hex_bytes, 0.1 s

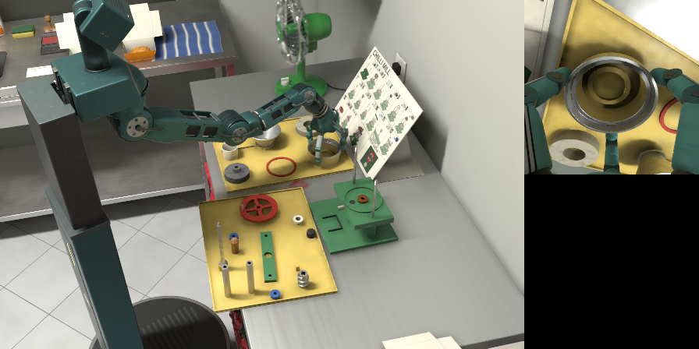R 157 1314 1688, 0 100 0, -98 0 -17, 107, tips 0 -62 152, 53 31 152, -54 31 152. Base. Camera 1356, -3 64 77, 100 4 0

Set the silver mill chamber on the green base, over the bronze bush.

8027FF74D800800800602800800800800800800800800800800800800
